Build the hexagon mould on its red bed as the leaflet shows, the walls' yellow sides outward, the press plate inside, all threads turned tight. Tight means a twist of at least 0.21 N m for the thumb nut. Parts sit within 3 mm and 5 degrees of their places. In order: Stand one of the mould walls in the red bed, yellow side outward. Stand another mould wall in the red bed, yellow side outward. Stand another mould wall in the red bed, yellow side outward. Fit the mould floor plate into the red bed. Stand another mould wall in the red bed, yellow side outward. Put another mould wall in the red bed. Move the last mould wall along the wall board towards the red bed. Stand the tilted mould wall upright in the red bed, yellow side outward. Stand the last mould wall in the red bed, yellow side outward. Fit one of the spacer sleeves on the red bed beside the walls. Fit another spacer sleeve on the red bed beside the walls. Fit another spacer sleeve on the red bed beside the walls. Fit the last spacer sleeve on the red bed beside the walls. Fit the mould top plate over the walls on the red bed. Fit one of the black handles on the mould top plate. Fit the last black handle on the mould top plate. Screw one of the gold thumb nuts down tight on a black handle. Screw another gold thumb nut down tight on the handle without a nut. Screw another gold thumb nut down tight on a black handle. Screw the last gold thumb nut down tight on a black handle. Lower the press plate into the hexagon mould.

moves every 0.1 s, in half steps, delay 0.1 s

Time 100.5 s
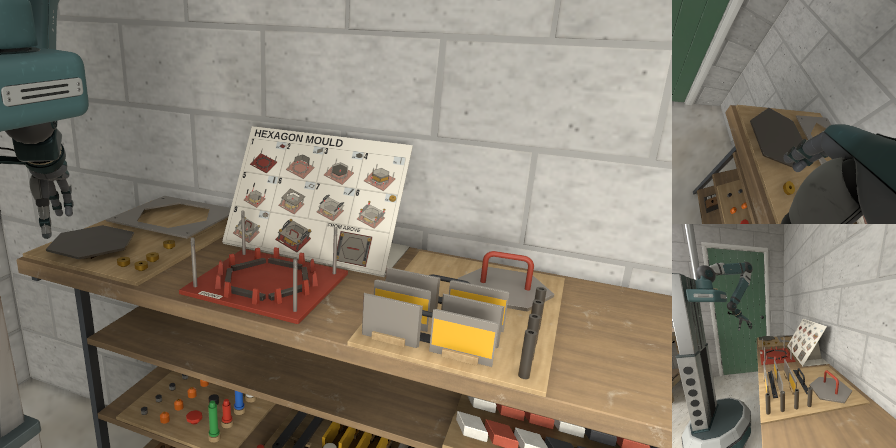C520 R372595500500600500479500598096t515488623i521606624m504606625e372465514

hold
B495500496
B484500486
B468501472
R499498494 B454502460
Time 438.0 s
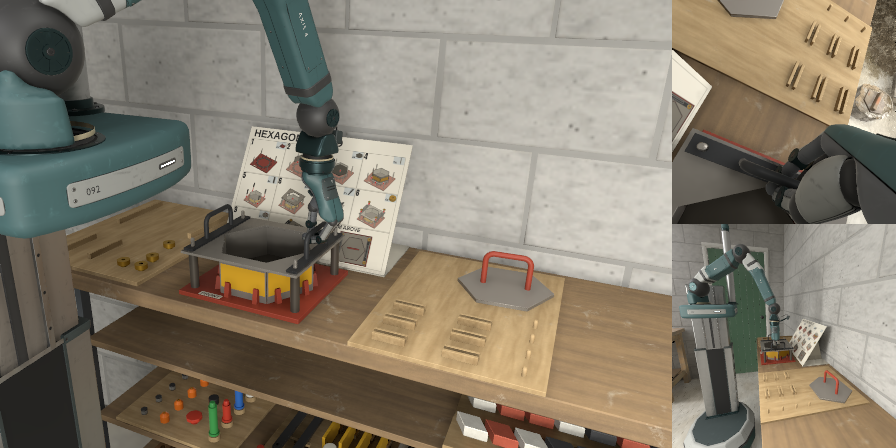C520 R488604517456580541559560446000t515548621i523560625m503557624e461469474

Rt500481502i499508500m501511501
hold
Rt501495500
hold
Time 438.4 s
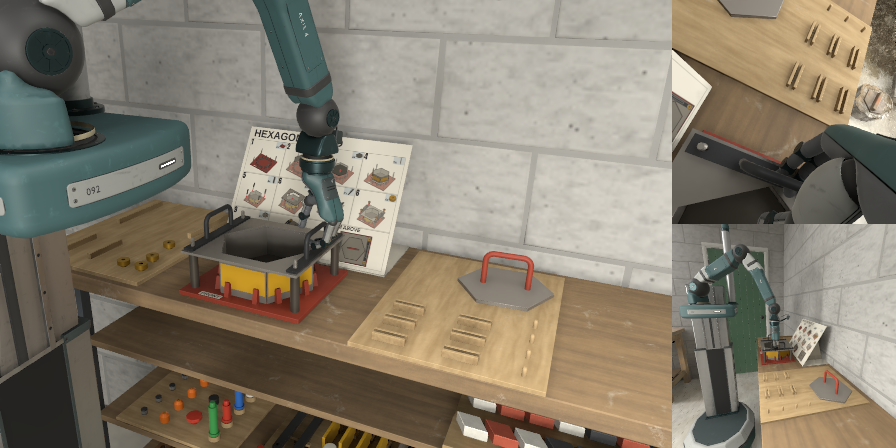C520 R488604517456580541559560446031t514524624i522571625m504570625e461469474

hold
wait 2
R508494496
R519486492
R524478491
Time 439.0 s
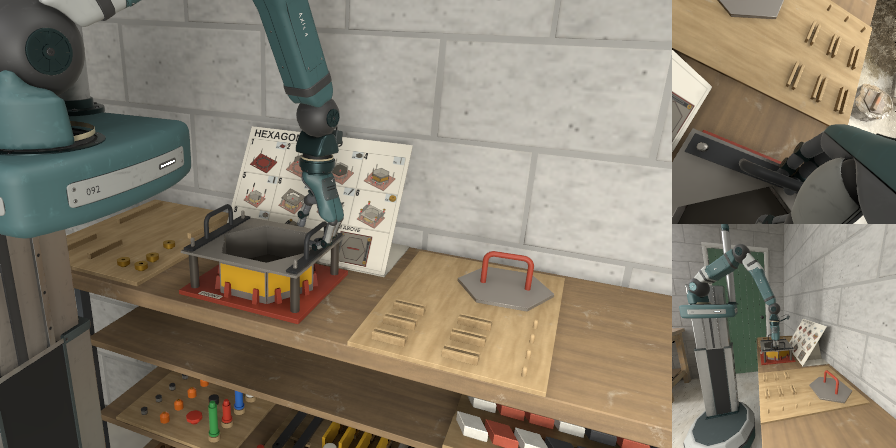C520 R488603517456580541559560446033t515523624i522571625m504571625e462468473

R524474491
R519462492
R512450491
R508446493
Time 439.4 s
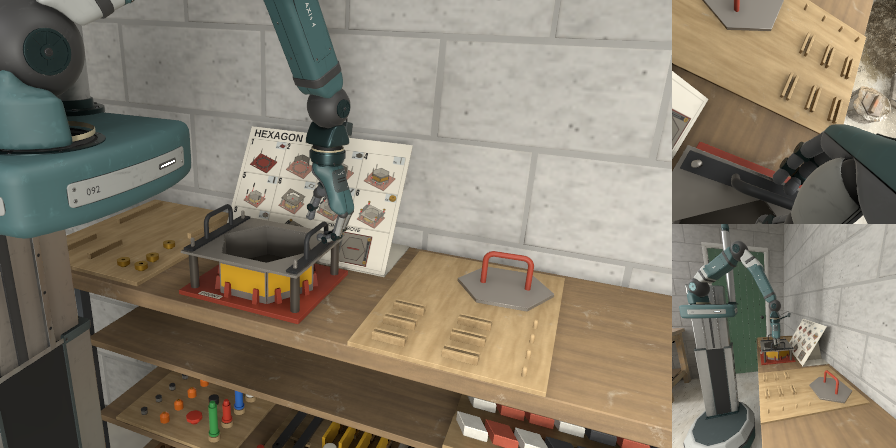C520 R493596515456580541559560446033t515523624i522571625m504571625e461464469

R504452495
R501460498500500500500
R500468500
R500482500
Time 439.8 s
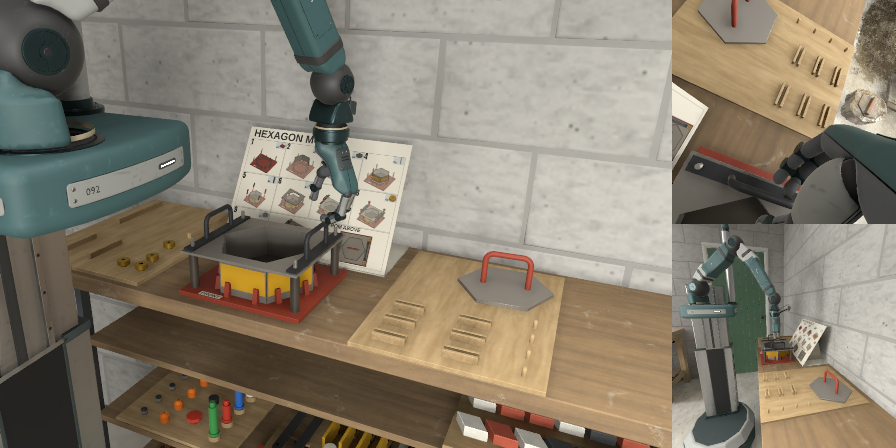C520 R494587514456580541559560446033t515523624i522571625m504571625e459458466

hold
hold
R500500500
hold
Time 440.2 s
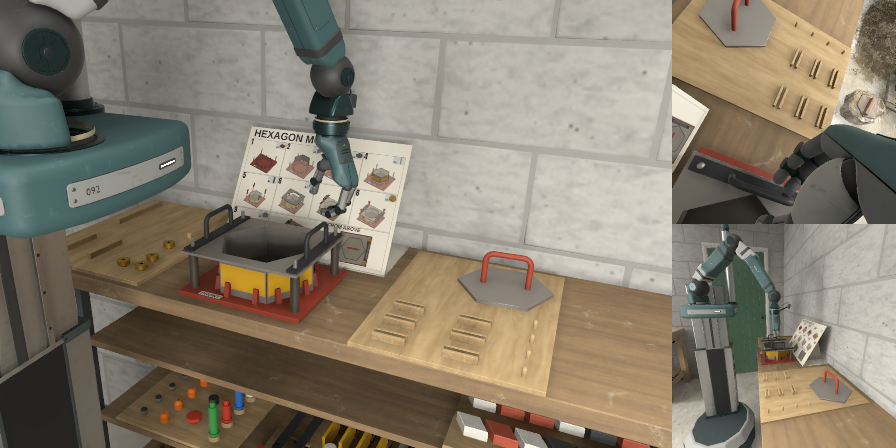C520 R494586514456580541559560446033t515523624i522571625m504571625e458458466

B495500499
B484500497
B471500495
B460500493
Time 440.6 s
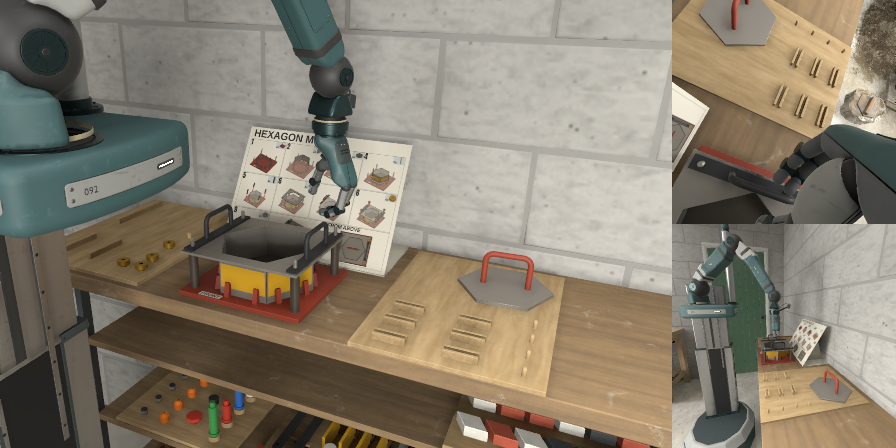C520 R491586515456580541558560446033t515523624i522571625m504571625e453458467

B451500492
B442501490
B436501489
B432501488
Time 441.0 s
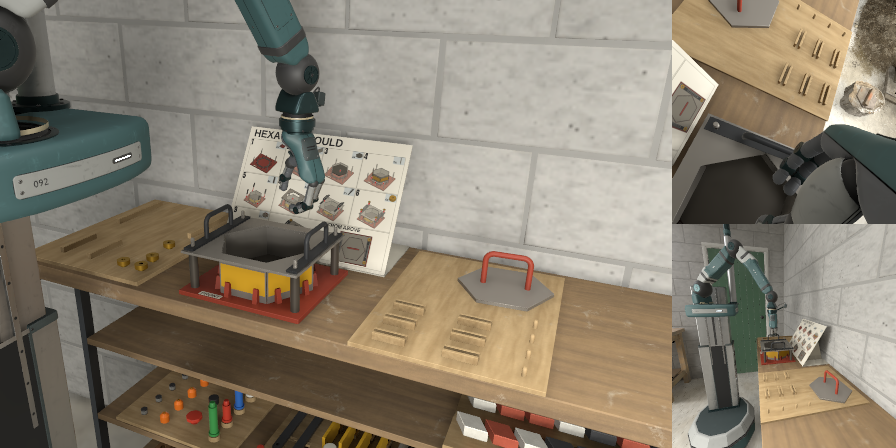C520 R474586520457580542557560444033t515523624i522571625m504571625e434458474

B430501489
B430501488
B432501489
B437500490
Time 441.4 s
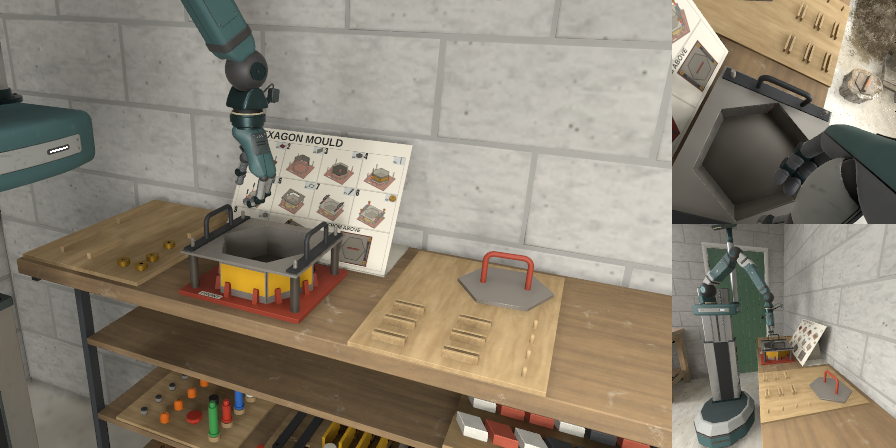C520 R450586528459580544555560442033t515523624i522571625m504571625e409458483

B444500491
B453500492
B463500492
B474500495
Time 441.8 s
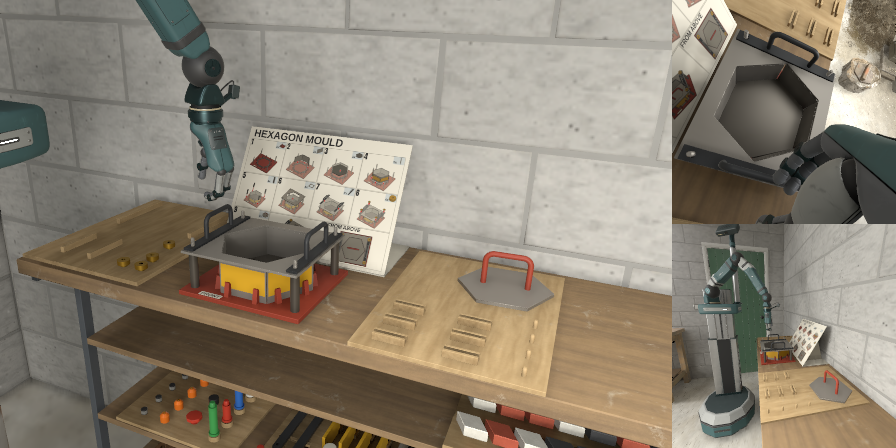C520 R432586535460580545554560441033t515523624i522571625m504571625e391458490

B486500498
hold
hold
hold
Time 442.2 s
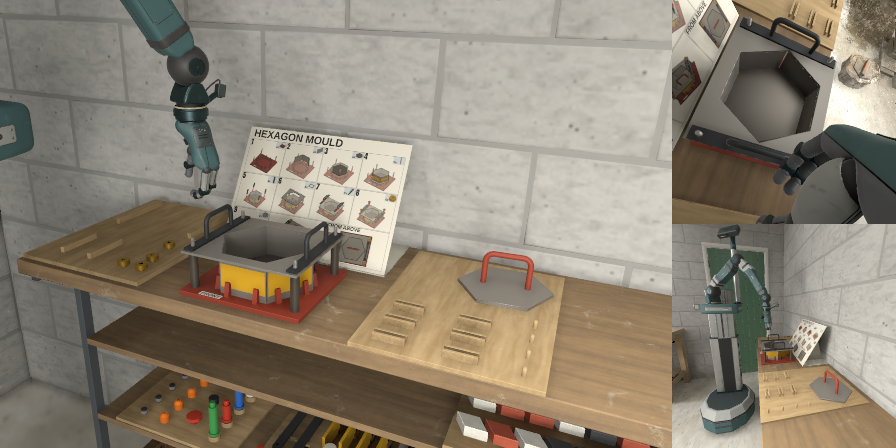C520 R428586537460580545553560441033t515523624i522571625m504571625e388458492

hold
R497500500t500498500i499501500m500501500
R493504500502492497500
R487510500504482495500
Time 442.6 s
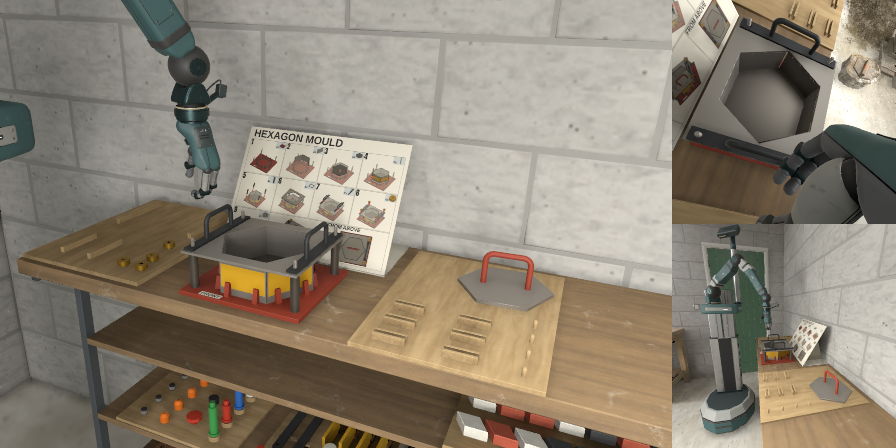C520 R428586537460580545554560441034t515522624i521572625m504571625e388458492

R476516502507472490500m500501500
R465522503510462487500
R456526505510452483500
R452528504510446480500
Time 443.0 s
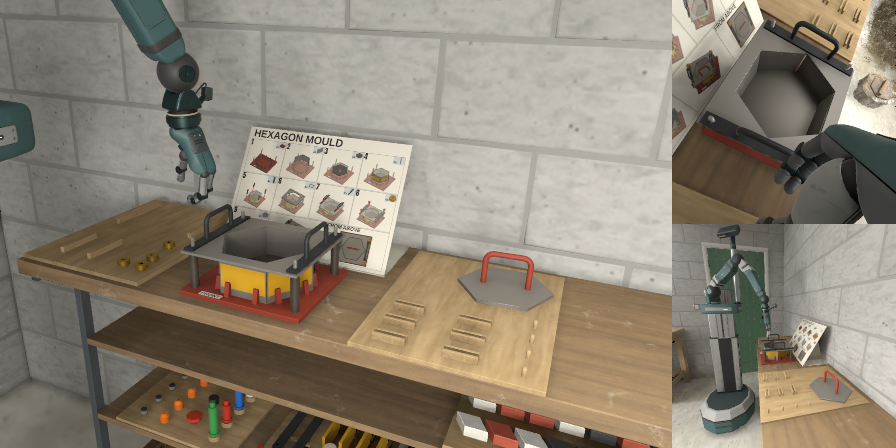C520 R422590537456581539570558458036t515521624i521572625m504572625e386457493

R449530504509444479500
R448532506509444479500
R448532506508446476500
R448530506508446476500
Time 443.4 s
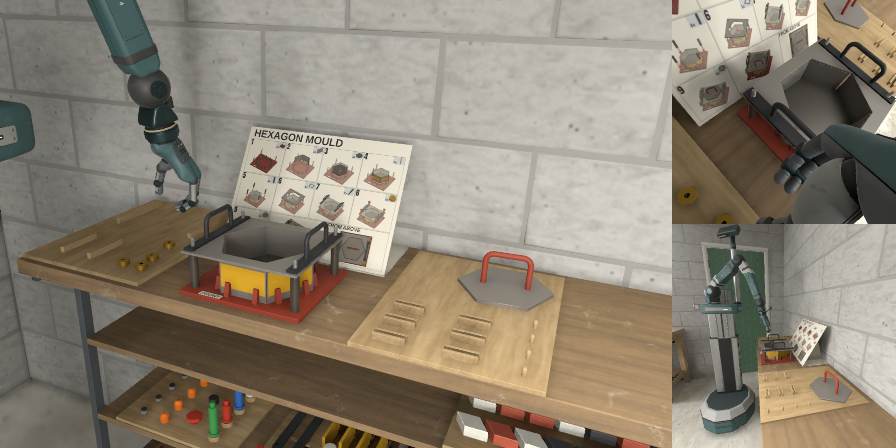C520 R412596538455585527588548493036t515521624i521572625m504573625e384458496

R448528506507446475500
R447528507507448475500
R447530507507450475500
R445530506508450473500
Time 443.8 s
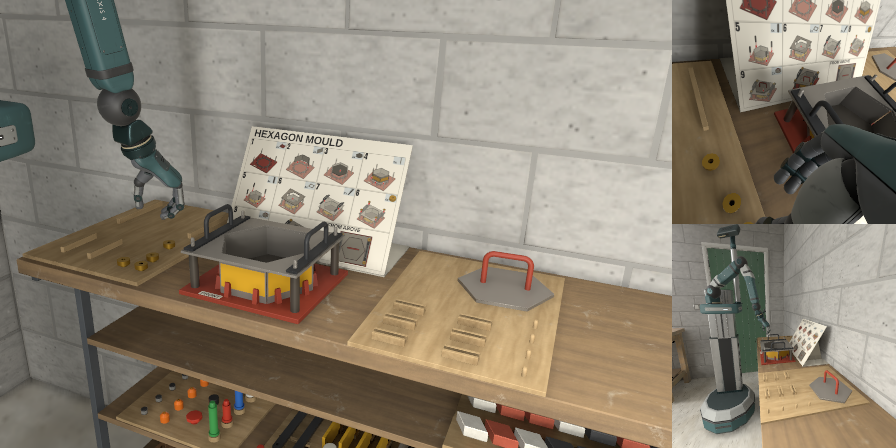C520 R402602538463592515590531530036t515521624i521572625m504573625e382461502

R446530505506452472500
R446530505506452472500
R448532506506454472500
R449536504505458474500
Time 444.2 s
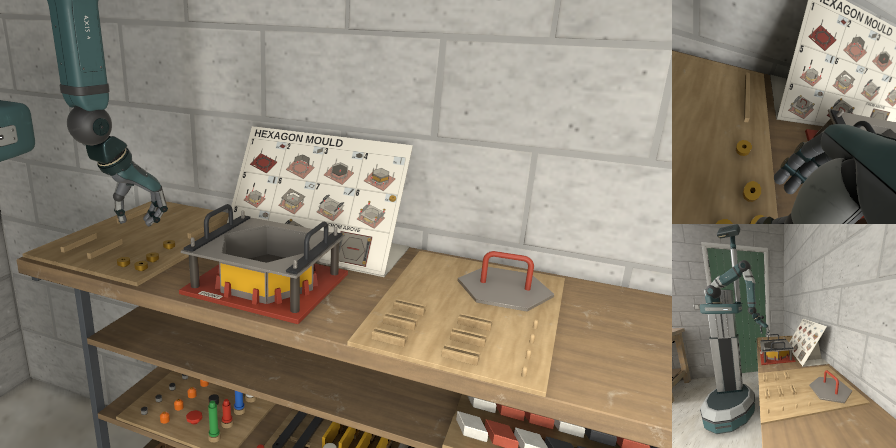C520 R392609539478597509579512561036t515521624i521572625m504573625e379468510

R459544504504468481500
R470550503504478485500
R483546502503488492500
R492536501
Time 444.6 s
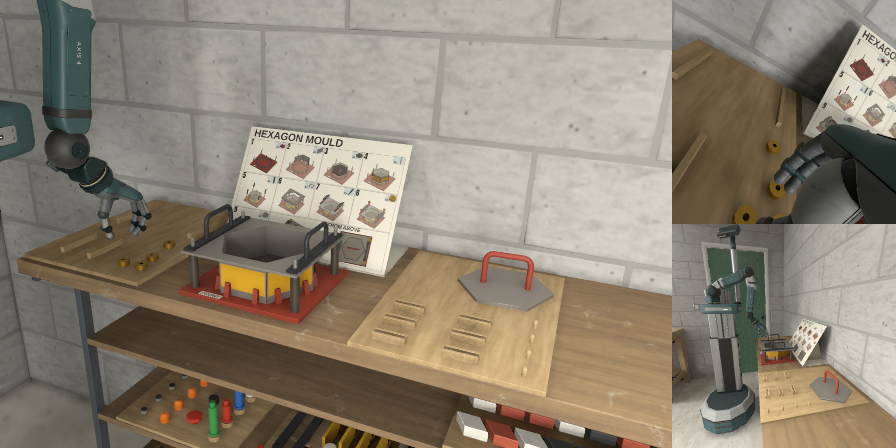C520 R386618539490599508565500576036t515521624i521572625m504573625e379479517

R497520500
R500508500500500500500
hold
hold
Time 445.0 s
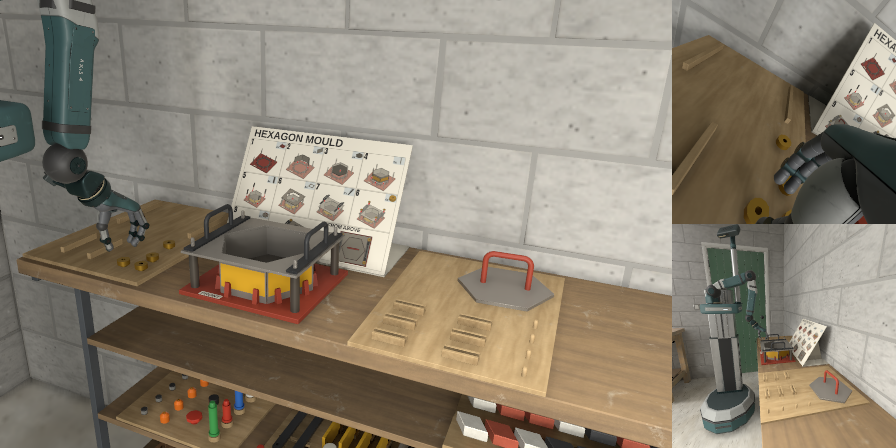C520 R385622540490599508564500577036t515521624i521572625m504573625e379482518

R499510502
R499522502
R498530503
R499530502
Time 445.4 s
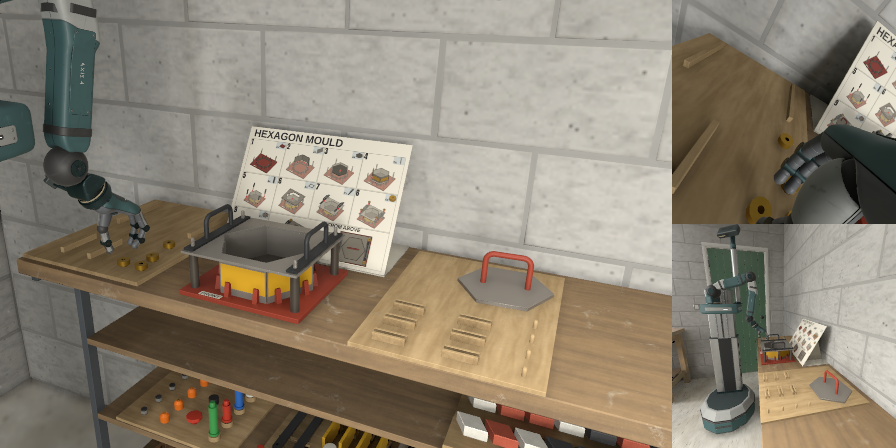C520 R385625540490599508564500577036t515521624i521572625m504573625e380486519

R500526503
R500524500
R500520500
R498518499
